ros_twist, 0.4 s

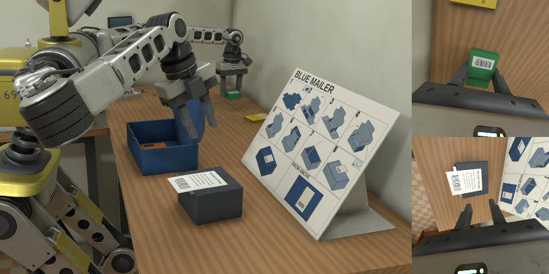R 373 -256 212, 34 9 -94, 82 46 34, 38. L 526 538 70, 0 0 -100, -93 -37 0, 51. Base. Camera 320 -1157 527, 6 93 -35, 100 -6 2

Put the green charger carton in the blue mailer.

right_twist: {linear: {x: 0.000, y: 0.000, z: 0.000}, angular: {x: 0.00, y: 0.00, z: 0.00}}
right_gripper: {position: 0.038}
left_twist: {linear: {x: -0.089, y: -0.149, z: 0.067}, angular: {x: 0.00, y: 0.00, z: 0.00}}
left_gripper: {position: 0.049}
cmd_vel: {linear: {x: 0.000, y: 0.000}, angular: {z: 0.000}}
